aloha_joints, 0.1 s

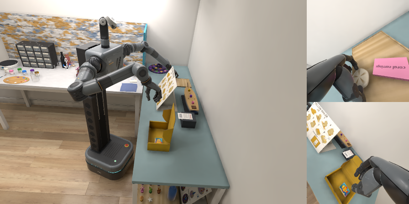R joints 44 78 -24 121 89 -76 10, 538 -220 1213, -7 -6 -100, 76 65 -9, 21, tips 17 28 124, 25 65 125, 6 65 124, -14 66 121. L joints 17 86 -61 58 112 -15 6, 401 782 886, 0 -1 -100, -80 -59 1, 29, tips 17 -15 109, 27 -77 109, 6 -44 70, -13 -41 63. Torso joints 773. Base. Camera 881 -1120 1838, -29 78 -56, 92 39 7
[0.296, 1.506, -1.072, 1.009, 1.946, -0.253, 0.105, 0.30, 0.017, -0.015, 0.109, 0.027, -0.077, 0.109, 0.006, -0.044, 0.070, -0.013, -0.041, 0.063, 0.763, 1.358, -0.421, 2.113, 1.561, -1.323, 0.180, 0.21, 0.017, 0.028, 0.124, 0.025, 0.065, 0.125, 0.006, 0.065, 0.124, -0.014, 0.066, 0.121, 0.773, 0.000, 0.000, 0.000]

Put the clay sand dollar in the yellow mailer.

[0.298, 1.577, -1.088, 1.084, 1.932, -0.253, 0.158, 0.14, 0.018, -0.021, 0.107, 0.026, -0.071, 0.107, 0.006, -0.044, 0.068, -0.013, -0.041, 0.061, 0.762, 1.359, -0.420, 2.113, 1.562, -1.322, 0.180, 0.21, 0.017, 0.028, 0.124, 0.026, 0.065, 0.125, 0.006, 0.065, 0.124, -0.015, 0.066, 0.121, 0.773, 0.000, 0.000, 0.000]
